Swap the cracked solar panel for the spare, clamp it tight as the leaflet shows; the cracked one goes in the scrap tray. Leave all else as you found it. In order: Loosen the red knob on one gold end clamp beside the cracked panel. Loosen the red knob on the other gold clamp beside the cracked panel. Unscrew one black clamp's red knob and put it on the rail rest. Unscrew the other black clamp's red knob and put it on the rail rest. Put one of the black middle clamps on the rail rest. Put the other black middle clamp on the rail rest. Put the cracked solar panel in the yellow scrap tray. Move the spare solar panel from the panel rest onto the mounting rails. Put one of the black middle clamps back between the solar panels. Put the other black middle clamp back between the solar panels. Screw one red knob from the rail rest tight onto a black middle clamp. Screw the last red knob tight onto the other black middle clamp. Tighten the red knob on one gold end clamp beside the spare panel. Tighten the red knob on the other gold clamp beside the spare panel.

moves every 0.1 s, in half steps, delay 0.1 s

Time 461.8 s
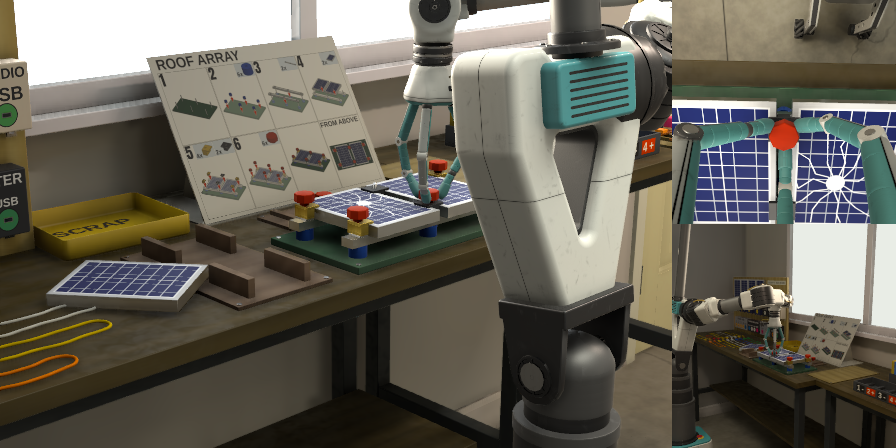C516 R536611674499600500403499477025t500482698i515509699m483511698e625527675

hold
hold
Rm520486492
hold
R500494498
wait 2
R501494496500478498500
R501494496500450498500t500517494i477486490m521484491
R499492496500412498500t500520493i474484488m525483489
R500492498500384500500t500522492i472481487m529483487e502508500
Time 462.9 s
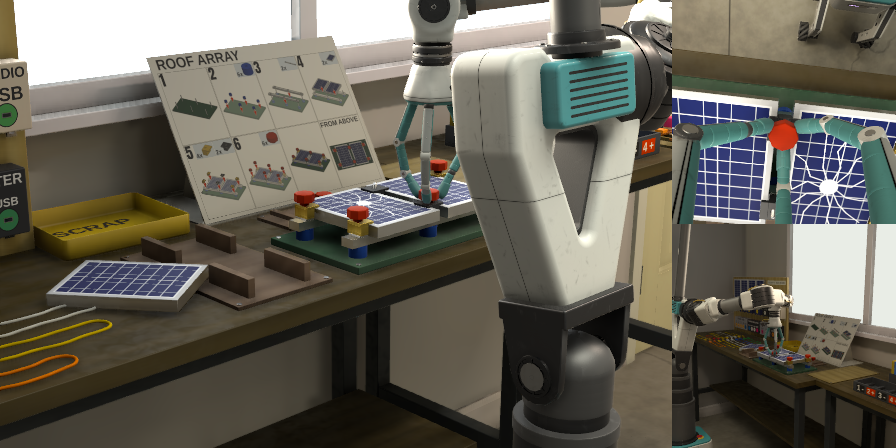C516 R536611674500600500407500463025t500482698i514511699m482509699e625528675

R500492498500364500500t500524491i472479486m532483486e504508501
R498492498502356500500e508504499
R498492498502352500500e504508501
R498492498502352500500e504508501
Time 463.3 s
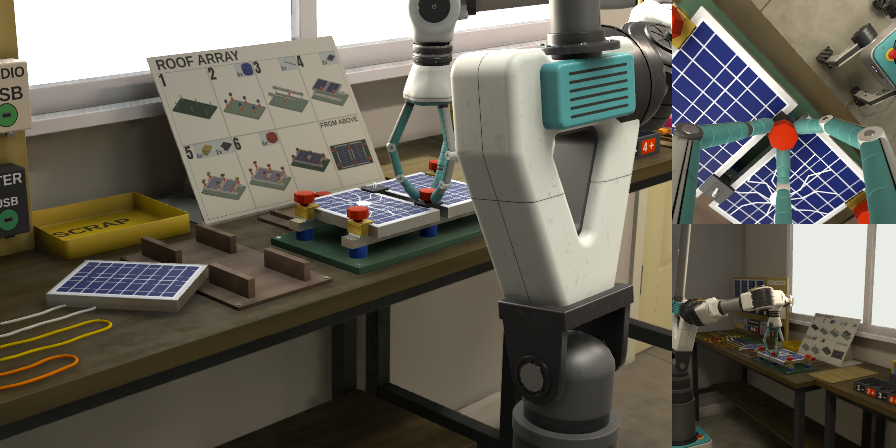C516 R537611674500600500456500410024t500482698i514510699m482509698e625529676

R499492496500352500500e504508501
R499492496500352500500
R499492496500352500500
R499492496502352500500
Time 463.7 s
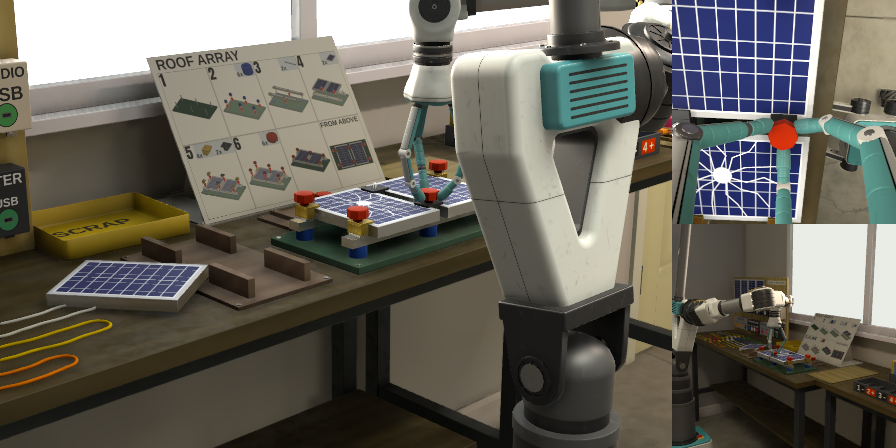C516 R536611674500600500536500407024t500482698i514510699m483509698e625530676

R499492494502352500500e502508500
R499492494502352500500i472479486m531483486e502508500
R499492494500352500500e504508501
R499492494500350500500e504510501
